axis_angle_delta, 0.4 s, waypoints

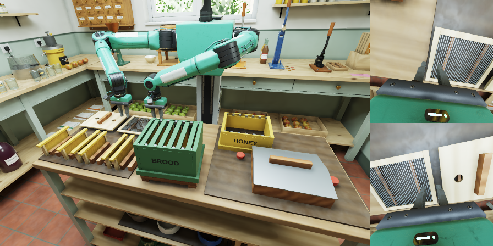R 474 -395 80, 0 0 -100, 0 -100 0, 28. L 473 -187 81, 0 0 -100, 1 -100 0, 30. Camera 1273 217 587, -81 -25 -52, -27 96 -4

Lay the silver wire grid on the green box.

right position: 0.0 0.0 0.0; rotation: 0.49 0.56 0.66 0.6
left position: 0.0 -0.4 -0.2; rotation: -0.66 -0.75 -0.08 0.3
